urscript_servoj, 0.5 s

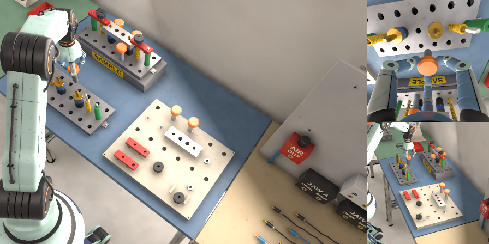R joints -35 29 90 -6 54 -15, 434 310 114, 1 -1 -100, 60 80 0, 37, tips 0 -26 146, 23 14 146, -23 13 146. Torso joints 280. Base. Camera -61 -377 1149, 48 18 -86, 57 -81 16
servoj([-0.6170, 0.5147, 1.5691, -0.1046, 0.9491, -0.2588])
rq_move(188)
set_thumb([0.000, -0.026, 0.146])
set_index([0.023, 0.014, 0.146])
set_middle([-0.023, 0.013, 0.146])
set_torso([0.280])
set_base([0.000, 0.000, 0.0000])

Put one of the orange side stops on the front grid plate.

servoj([-0.6617, 0.5522, 1.5565, -0.1037, 0.9242, -0.2063])
rq_move(215)
set_thumb([0.000, -0.006, 0.136])
set_index([-0.004, -0.002, 0.131])
set_middle([0.002, -0.002, 0.132])
set_base([0.000, 0.000, -0.0001])
